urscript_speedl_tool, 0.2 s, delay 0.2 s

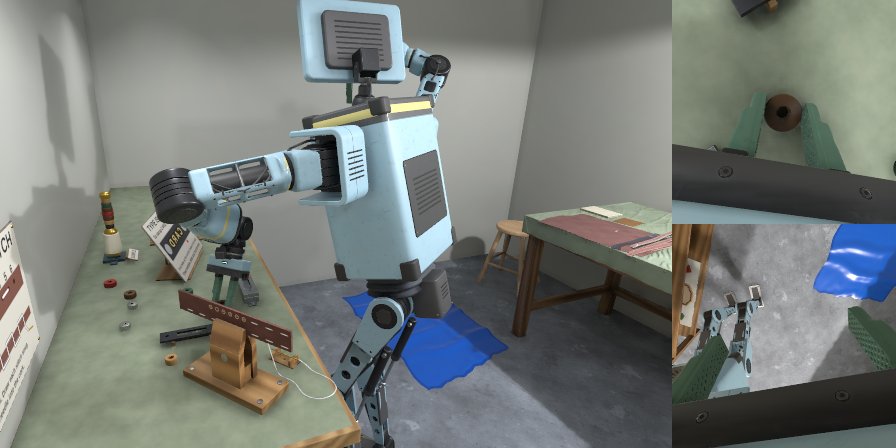R 85 83 1736, 0 100 0, 54 0 84, 110. L -302 595 1041, -16 90 -40, -93 0 37, 33. Base. Camera 625, 1 33 94, 100 -2 0

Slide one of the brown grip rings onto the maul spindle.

speedl(in_tool([0.000, 0.000, 0.000, 0.00, 0.00, 0.00]), a=5) # right
rq_move(0) # right
speedl(in_tool([-0.052, 0.075, -0.102, -0.29, 0.00, 0.62]), a=5) # left
rq_move(208) # left
set_base([0.000, 0.000, 0.00])
